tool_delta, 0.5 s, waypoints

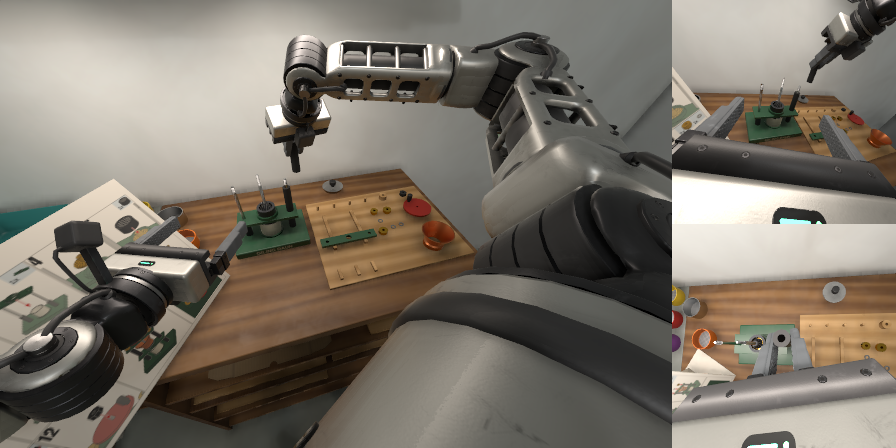R -97 241 496, -26 82 51, 89 0 46, 19. L -208 260 260, 10 17 98, 99 0 -10, 106. Base. Head -44 44. Camera 501, 0 69 72, 100 0 0

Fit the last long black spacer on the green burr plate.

R502392477500500500481 L500500501 B500500500
